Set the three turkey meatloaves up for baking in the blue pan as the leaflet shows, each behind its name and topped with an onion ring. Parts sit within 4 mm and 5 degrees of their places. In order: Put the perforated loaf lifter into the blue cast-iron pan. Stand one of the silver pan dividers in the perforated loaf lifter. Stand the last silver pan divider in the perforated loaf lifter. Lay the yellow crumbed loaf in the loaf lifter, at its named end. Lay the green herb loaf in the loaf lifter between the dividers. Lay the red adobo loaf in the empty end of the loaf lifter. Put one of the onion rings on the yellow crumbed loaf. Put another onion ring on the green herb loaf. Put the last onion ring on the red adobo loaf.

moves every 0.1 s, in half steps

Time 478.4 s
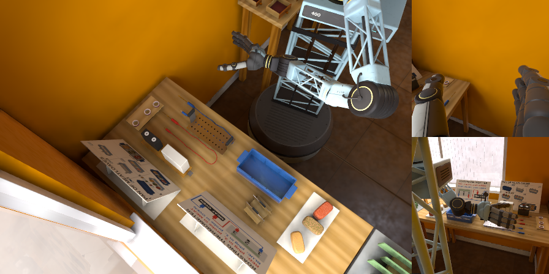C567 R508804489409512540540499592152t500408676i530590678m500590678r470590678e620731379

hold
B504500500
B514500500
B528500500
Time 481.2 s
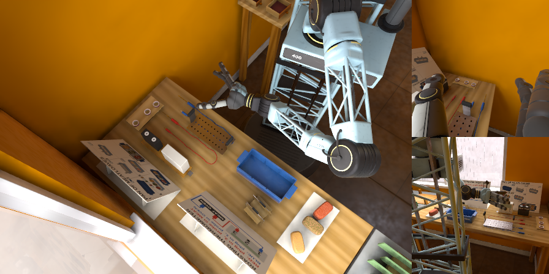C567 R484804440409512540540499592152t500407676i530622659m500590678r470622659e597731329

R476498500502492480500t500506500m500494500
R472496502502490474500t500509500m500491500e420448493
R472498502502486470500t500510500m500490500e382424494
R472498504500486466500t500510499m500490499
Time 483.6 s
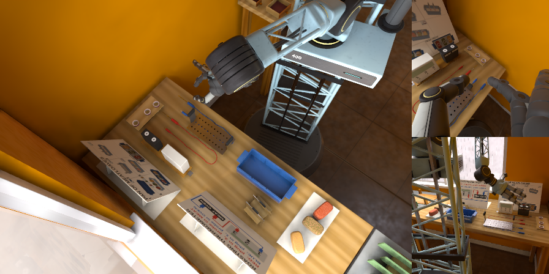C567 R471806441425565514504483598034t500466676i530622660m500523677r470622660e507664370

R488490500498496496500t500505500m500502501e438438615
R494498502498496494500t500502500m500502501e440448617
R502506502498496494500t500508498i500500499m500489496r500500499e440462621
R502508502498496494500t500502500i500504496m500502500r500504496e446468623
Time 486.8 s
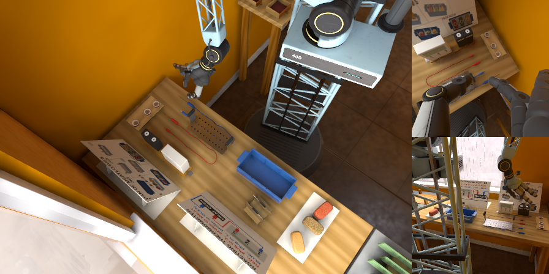C567 R460806442453588491468492594034t500470676i530622659m500528678r470622659e493638488

R468502506490470468500e533478544
R468504506490470468500e518484516
R468504508490468470500e504486488
R468504508486468470500e490494466
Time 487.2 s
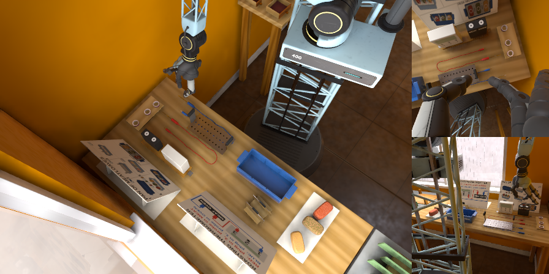C567 R454807443478595476447509584034t500470676i530622659m500528678r470622659e497634492

R470506508486468470500e479506454
R478508510486468470500e473520462
R494512516484466470500e470536480
R508510518484470474500e474538498
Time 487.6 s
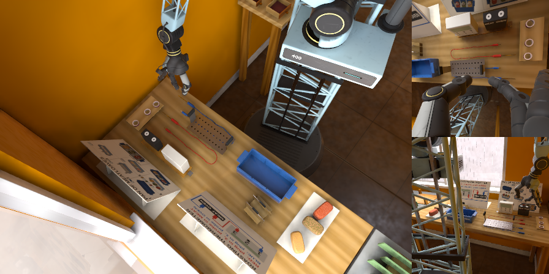C567 R451809446506593463433531567034t500470676i530622659m500528678r470622659e492638485

R516508512488478480500e482530508
R516504506494488488500e490518506
R510502502498494496500
hold
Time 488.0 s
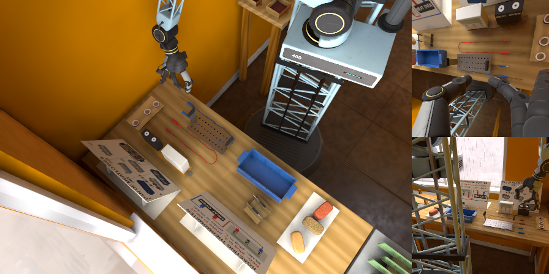C567 R454810447515590460430539560034t500470676i530622659m500528678r470622659e490642487

R500500500
hold
hold
R516506488502500504500
R532514474502502510500
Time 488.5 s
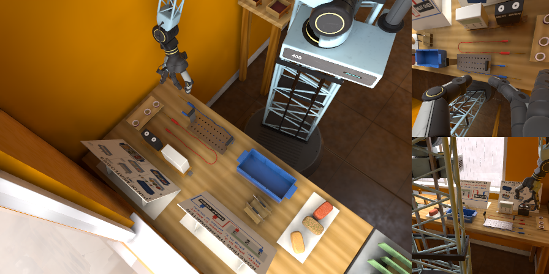C567 R455811446515591460430538560034t500470676i530622659m500528678r470622659e490642486

R547524455506502518500
R561530443510502524500
R567530439512502528500
R567528443512502528500
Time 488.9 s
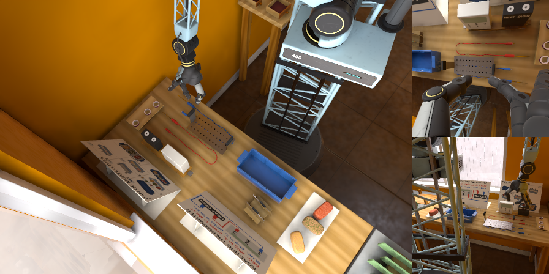C567 R466817435499594466425522563034t500470676i530622659m500528678r470622659e490642488

R565528447512502528500e486536518
R563528447512502528500e472544490
R563526443510502526500e462550467
R561526441510502526500
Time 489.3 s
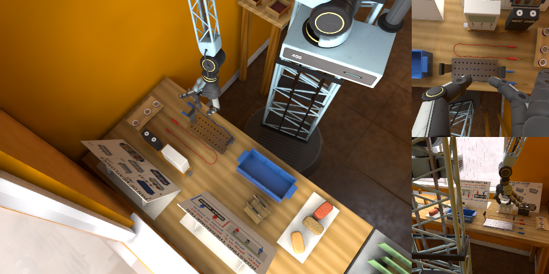C567 R480823424480595475424501565034t500470676i530622659m500528678r470622659e485651486

R561530443512502526500
R563532445514504526500
R563532445514504526500e446604393
R561532445514502526500e454616381
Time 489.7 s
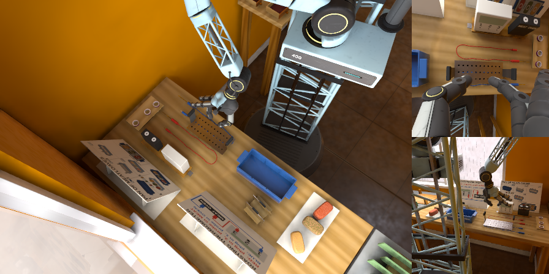C567 R492829412462591484427481565034t500470676i530622659m500528678r470622659e474669468

R561534445514502526500e462622365
R559538445514502526500e476630352
R559542447516504526500e492638348
R555542451514504524500
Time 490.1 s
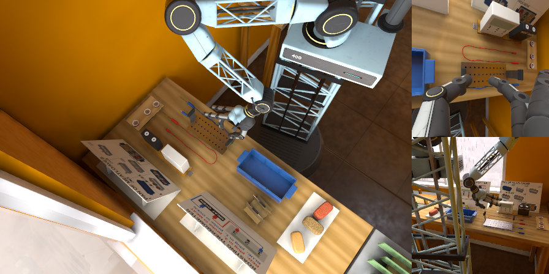C567 R505836401446584495433461563034t500470676i530622659m500528678r470622659e468696439

R543536463512502518500e522586362
R530528476508502512500e528548382
R516516488e517522430
R504506496502500502500e510508474
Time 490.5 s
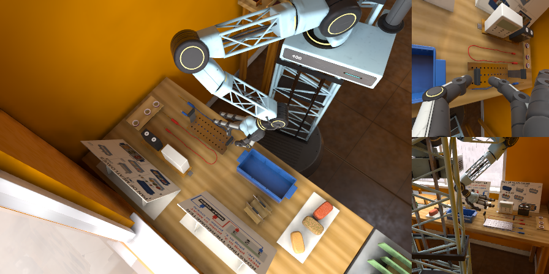C567 R511842396438578500438451561034t500470676i530622659m500528678r470622659e473708416

hold
R500502500500500500500
R500504500
R496518504500498500500e506498478
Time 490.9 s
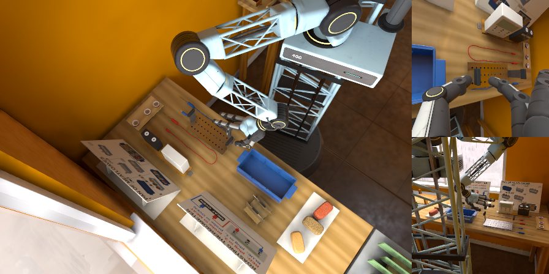C567 R511842396437578500438450561034t500470676i530622659m500528678r470622659e473708415

R492532508e515498454
R488536504e521494440
R488534500t500501500i500503498m500498500r500502498e519494446
R488532502
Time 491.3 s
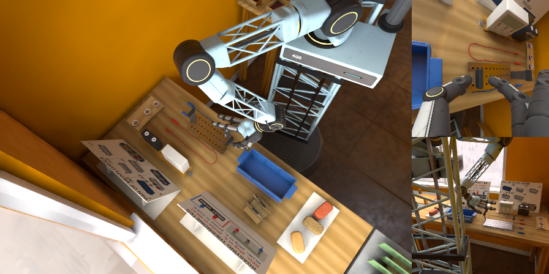C567 R509849397437578499438450561034t500470676i530623659m500527678r470622659e477708404

R488526502t500506499i500500499m500490497r500501499
R492516500t500501500i500501499m500498500r500503497
Rt500502500m500497500
Rm500503501r500505496
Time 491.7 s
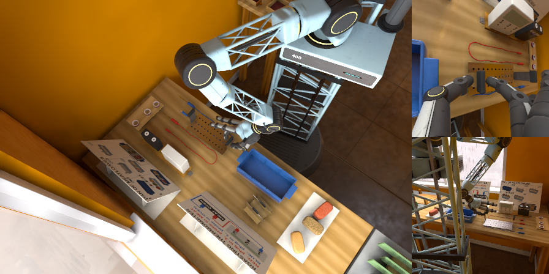C567 R507853397437578500438450561026t500473675i530624657m500522677r470621661e477710403

Rm500500501r500504496
Rt500504500m500496500
hold
Rt500504501m500495500
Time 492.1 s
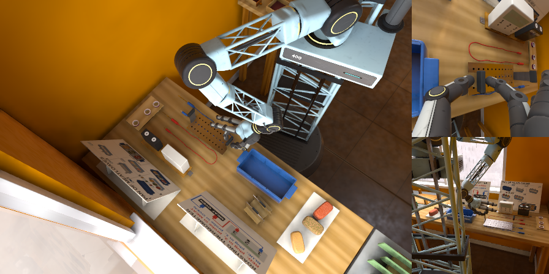C567 R507853397437578500438450561021t500476675i530625657m500520678r470624657e477710403

Rt500504500m500496500
Rt500504500m500496500
Rt500505500m500499500
Rt500505500
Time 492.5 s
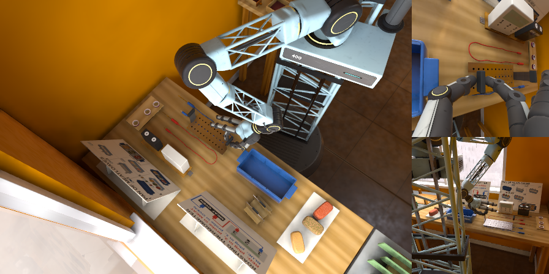C567 R507853397437578500438450561014t500480676i530625657m500517678r470624657e477710403

Rt500501500
Rt500507497i500497503m500486495r500497503
Rt500515493i500493506m500473488r500494505
Rt500521490i500493506m500466482r500493506
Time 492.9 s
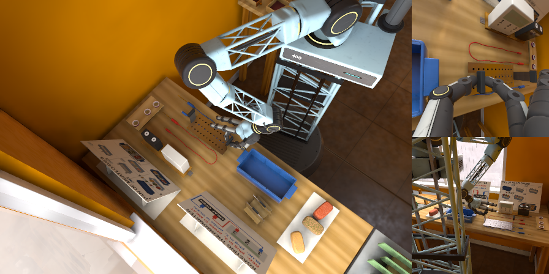C567 R507853397438578500438450561009t500482675i530620661m500515678r470621660e477710403

Ri500492506r500492506
Rt500521491i500492506m500468483r500492506
Ri500492506r500492506
Ri500492505r500492505
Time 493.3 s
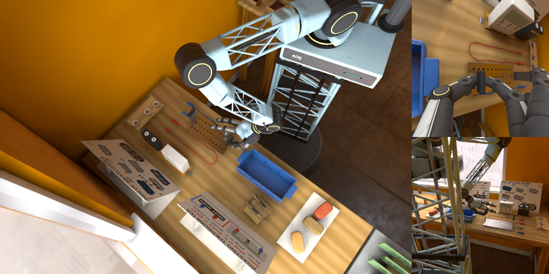C567 R507853397438578499438451561008t500483675i530612667m500514677r470612666e477710403

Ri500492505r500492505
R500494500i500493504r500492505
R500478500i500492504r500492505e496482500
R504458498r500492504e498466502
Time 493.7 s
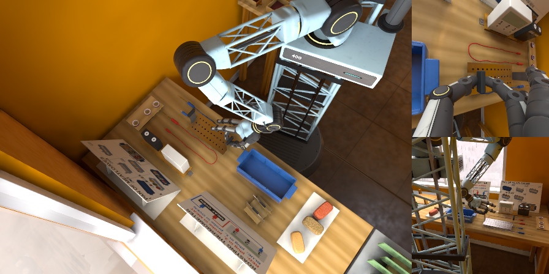C567 R507850397438578499438451561009t500483675i530601673m500515678r470602673e477708404

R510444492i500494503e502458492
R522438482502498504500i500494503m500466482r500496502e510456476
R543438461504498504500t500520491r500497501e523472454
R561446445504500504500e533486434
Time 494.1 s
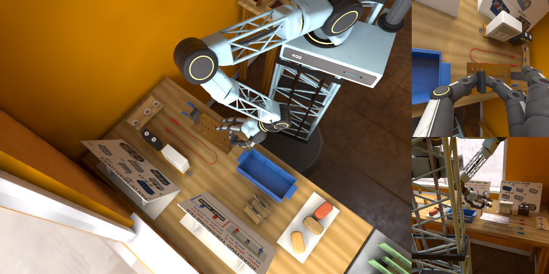C567 R512839392437578499437450560009t500483675i530596676m500515678r470597676e479699400

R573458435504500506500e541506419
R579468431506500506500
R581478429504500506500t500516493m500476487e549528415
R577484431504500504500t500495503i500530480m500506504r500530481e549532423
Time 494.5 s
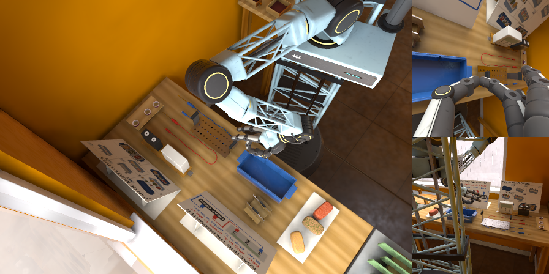C567 R529831378435576501439447558000t500488673i530595677m500505674r470595676e488701383

R547494459502500502500t500499503m500502504e531518454
Rm500501503e512506484
Rt500503501m500498501
R498500502t500501500m500503500
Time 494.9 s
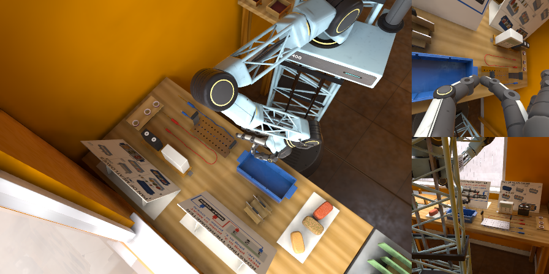C567 R534830373434575502439446558000t500487676i530624657m500508679r470624657e492703377

R488494510498500496500t500496500m500507500
R470488526494500492500t500492500m500510500e465466552
R449486545490498486500t500489500m500511500e447448589
R439488555488498482500t500489500m500511500e438434615
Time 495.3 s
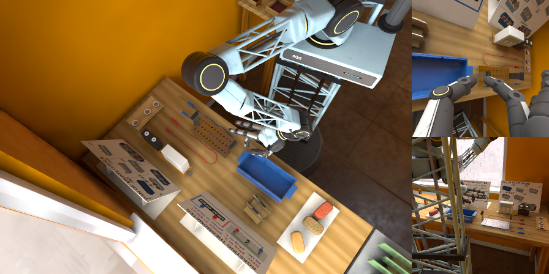C567 R527828379440580497435453560016t500479676i530624657m500519678r470625657e486697387

R437486555488498480500t500490500m500510500e450418619
R439488553488498480500t500493500
R441492553488498480500
R439494555488500480500e470428644
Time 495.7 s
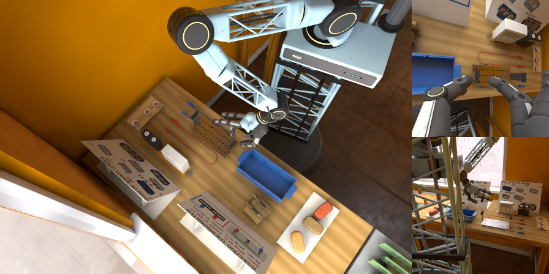C567 R516826389450586490430466563032t500471676i530624657m500527678r470625657e476680413

R439494557488500480500e478432654
R437496557488498478500e494432652
R437498555488498478500e504434648
R441498551490500480500e510448642
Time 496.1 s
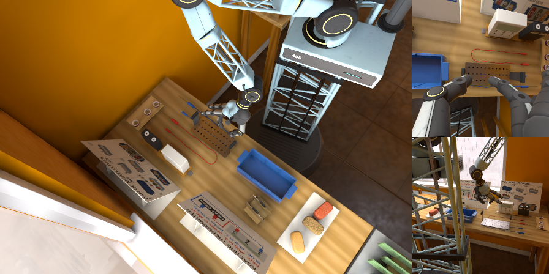C567 R501826402465592482425485565033t500471676i530624657m500527678r470625657e474665444

R449500545490500482500e512468640
R453502541492500484500e516482630
R457502539492498486500e520488614
R455502539492498486500e523486598
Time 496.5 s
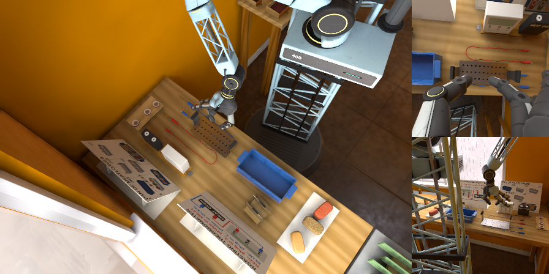C567 R493827410475594477424496565033t500471676i530624657m500527678r470625657e477660471

R441506549490500480500e527480596
R429512561488500474500e531486598
R421516569486500472500e527492576
R417520571486500472500
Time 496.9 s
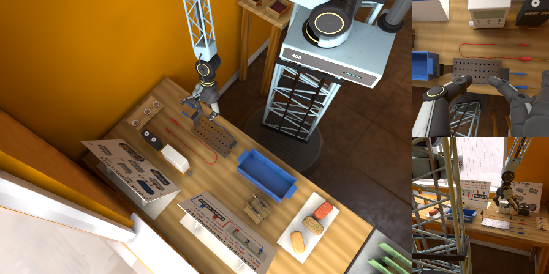C567 R479829422491594468425514564033t500470676i530624657m500527678r470625657e483658489

R419526567488500472500
R425538561490498472500
R437546555492498474500
R457544539494500482500
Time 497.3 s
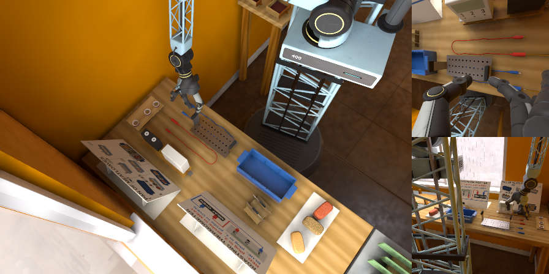C567 R462838436512591460430537562033t500470676i530625657m500527678r470625657e481664490

R476536518496500490500
R492520508
hold
hold
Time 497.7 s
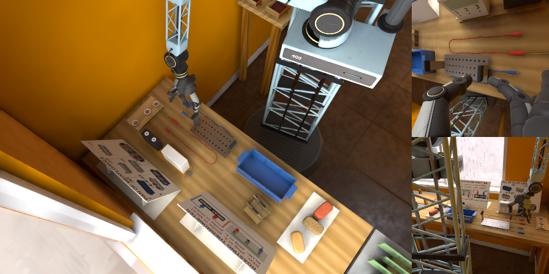C567 R460842438515590459431539561033t500470676i530625657m500527678r470625657e479670490

R502500498
hold
hold
R504516492500502498500
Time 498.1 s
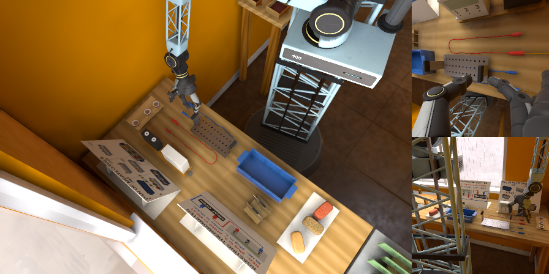C567 R460842438515590459431539561033t500470676i530625657m500527678r470625657e479670490

R508532486
R508540484
R504536488t500502500m500497500
R506536490t500503499i500499501m500495499
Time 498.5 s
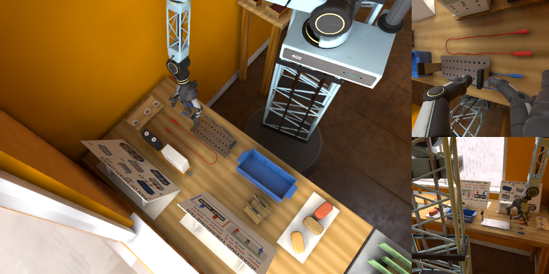C567 R462850435515590459432540562031t500471676i530624657m500526678r470625657e476677489

R504532492t500507498i500497503m500490497r500497502
R502520494t500502499i500500501m500498499r500500499
Rt500500501i500501499m500502501r500501499
hold
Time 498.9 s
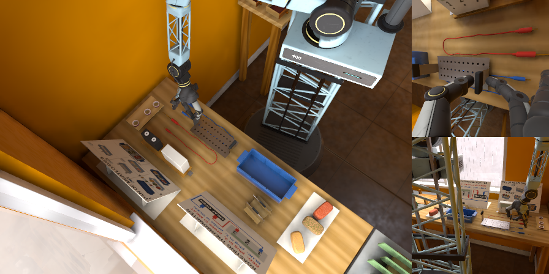C567 R462854434515590459432540562024t500474675i530624658m500522677r470624657e475681488

R502498500t500500501m500500501
Rt500504500m500495500
Rt500506500
Rm500495500
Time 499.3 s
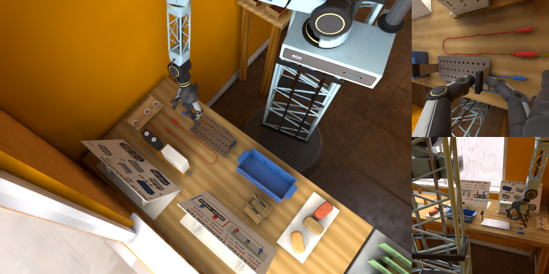C567 R462854434515590459432540562018t500477676i530625657m500519678r470625657e475681488

Rt500505500m500495500
Rt500505500m500495500
Rt500505500m500495500
Rt500505498i500499501m500493497r500499501
Rt500513494i500496504m500480491r500494505
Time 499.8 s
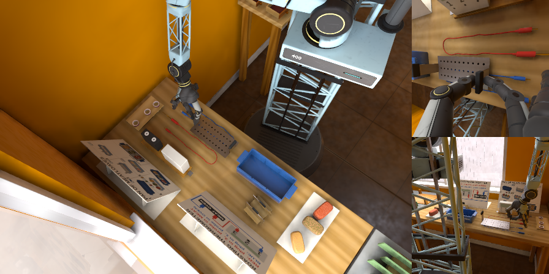C567 R462854434515590459432540562012t500481677i530624657m500516679r470625657e475681488

Rt500520490i500493506m500469483r500493506
Rt500521489i500492506m500467482r500492506
Rt500522490i500492506r500492506
Ri500492506m500467483r500492506
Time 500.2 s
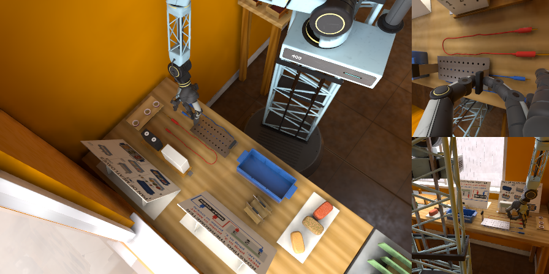C567 R462854434515590459432539562009t500482675i530616664m500515677r470616664e475681488

Ri500492505r500492505
Ri500492505r500492505
Ri500492505r500492505
Ri500492505r500492505
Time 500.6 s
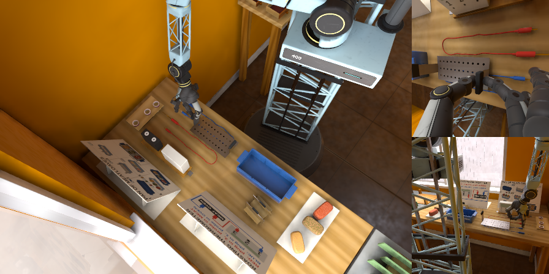C567 R462854434515590459432539562008t500482675i530607669m500515677r470607670e475681488

Ri500492505r500492505
Ri500492504r500494503
hold
hold
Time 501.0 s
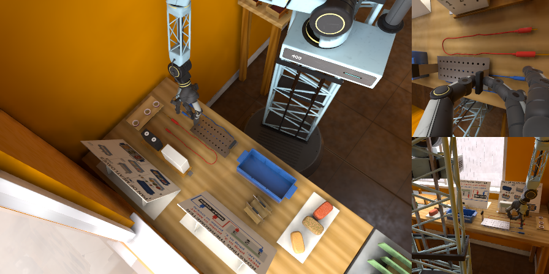C567 R462854434515590459432539562008t500482675i530597675m500515677r470598675e475681488

R500476500i500498501r500498501
R500454498
R498430488
R504416470498500496500
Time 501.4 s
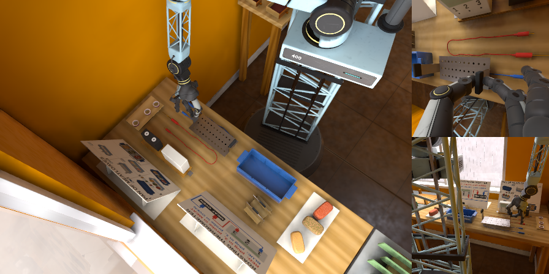C567 R462848433514590459432539562009t500482676i530595676m500514677r470596676e477673487

R515414450496500494500
R533424434496498494500
R549440425496498494500
R559454419494498494500
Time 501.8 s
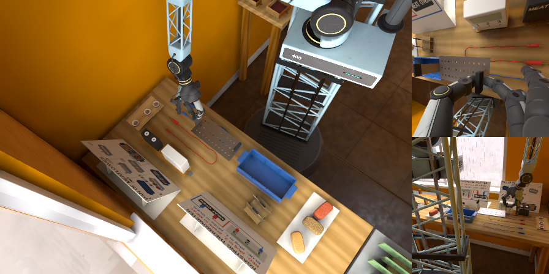C567 R468829420516589458432541561009t500482676i530595676m500514677r470596676e480658479

R567468417494498494500
R573476419494498494500
R577484421494498494500
R579490423494498494500
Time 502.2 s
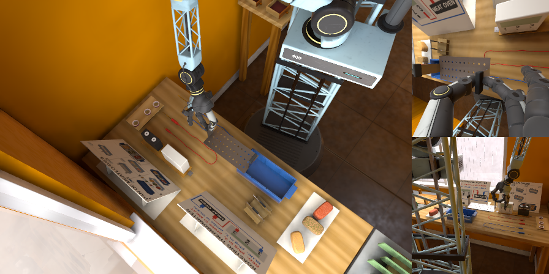C567 R484824402519588456433544559009t500482676i530595676m500514677r470596676e480655473

R583498427494500494500
R585506429496500494500
R587512435496498494500
R591518441494498494500
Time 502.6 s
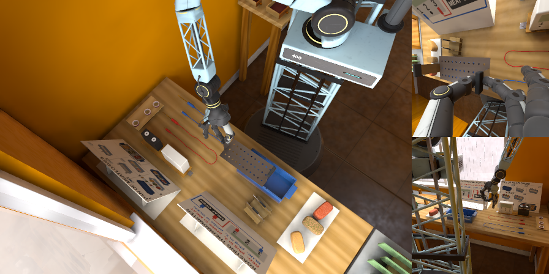C567 R502825386522586455434547558009t500482676i530595676m500514677r470596676e476662469

R591524453494500494500
R584530469494500494500
R564528485
R544522495
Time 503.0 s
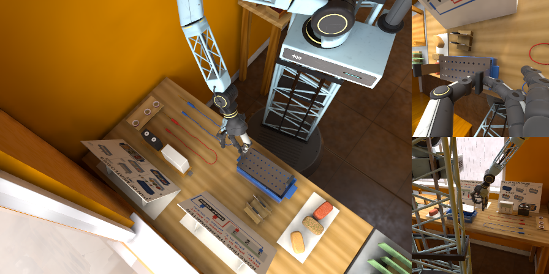C567 R520831379525584453434551556009t500482676i530595676m500514677r470596676e472679472

R522512502
hold
hold
hold
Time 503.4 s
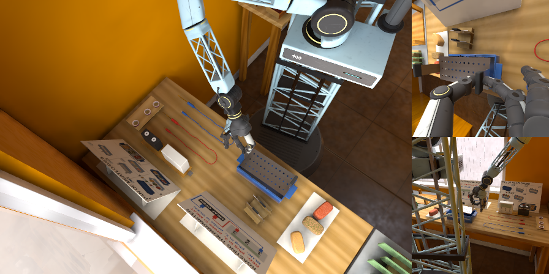C567 R522833379524584452435551556009t500482676i530595676m500514677r470596676e471683474

R500500500
R502504498
R502508498500500500500
R502510498
